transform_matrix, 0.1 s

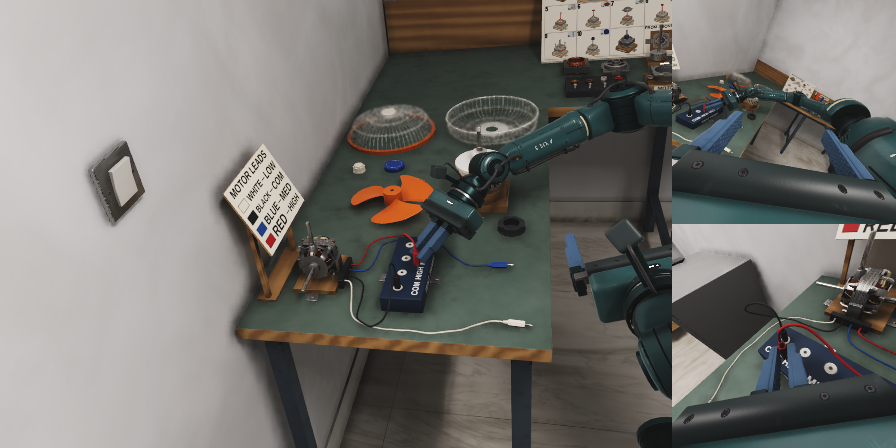R 604 -275 85, 68 54 -50, 62 -78 0, 11. L 358 81 347, -6 -99 -8, -97 4 23, 110. Base. Camera 567 686 781, 16 -83 -53, -98 -9 -16
right matrix: 0.395 0.620 0.678 0.604 0.313 -0.785 0.535 -0.275 0.864 0.001 -0.503 0.085; gripper: 0.011
left matrix: 0.226 -0.972 -0.065 0.358 -0.094 0.044 -0.995 0.081 0.970 0.231 -0.082 0.347; gripper: 0.110
base: 0.000 0.000 0.000

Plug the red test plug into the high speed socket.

right matrix: 0.395 0.620 0.678 0.611 0.313 -0.785 0.535 -0.278 0.864 0.001 -0.504 0.081; gripper: 0.000
